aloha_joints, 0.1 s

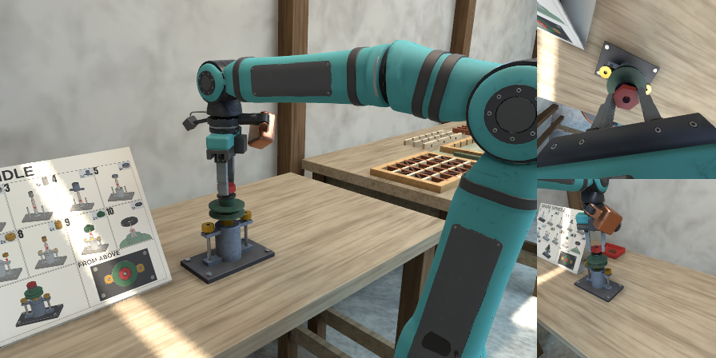R joints -16 -15 110 0 86 150, 481 120 182, -1 0 -100, 72 -70 0, 39. Base. Camera -325 541 489, 80 -52 -31, -55 -84 0
[-0.277, -0.265, 1.918, 0.001, 1.495, 2.618, 0.36, 0.000, 0.000, 0.000]

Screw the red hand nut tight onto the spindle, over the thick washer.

[-0.278, -0.264, 1.917, 0.001, 1.496, 2.619, 0.51, 0.000, 0.000, 0.000]
